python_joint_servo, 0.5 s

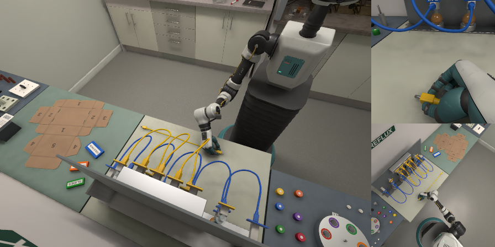R joints 14 13 106 51 -75 12, 509 -137 834, -7 66 -75, 99 16 5, 5, tips 17 32 125, 16 59 126, 6 44 74, -10 40 66, -21 39 59. Torso joints 313. Base. Camera 921 -48 1679, -47 -33 -82, -53 85 -4
arm.servo_j([0.251, 0.219, 1.849, 0.887, -1.301, 0.210])
arm.gripper.move(0.005)
arm.move_thumb(0.017, 0.032, 0.125)
arm.move_index(0.016, 0.059, 0.126)
arm.move_middle(0.006, 0.044, 0.074)
arm.move_ring(-0.010, 0.040, 0.066)
arm.move_little(-0.021, 0.039, 0.059)
torso.move(0.313)
base.move(0.000, 0.000, 0.000)

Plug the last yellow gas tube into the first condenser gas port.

arm.servo_j([0.288, 0.253, 1.974, 0.883, -1.382, 0.347])
arm.gripper.move(0.000)
arm.move_thumb(0.016, 0.045, 0.121)
arm.move_index(0.018, 0.046, 0.121)
arm.move_middle(0.006, 0.044, 0.069)
arm.move_ring(-0.010, 0.040, 0.061)
arm.move_little(-0.020, 0.040, 0.055)
